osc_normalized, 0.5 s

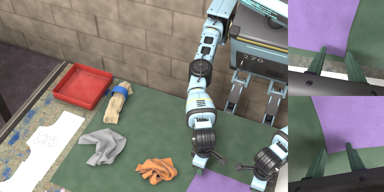R 678 -84 885, -1 4 -100, 100 -1 -1, 40. L 677 132 887, -2 0 -100, -100 0 2, 40. Base. Camera 1409 61 2158, -58 -31 -75, -44 90 -3

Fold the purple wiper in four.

[0.002, -0.001, -0.089, -0.007, -0.002, 0.000, 0.27, 0.003, 0.000, -0.088, 0.000, 0.000, 0.000, 0.28, 0.000, 0.000, 0.000]
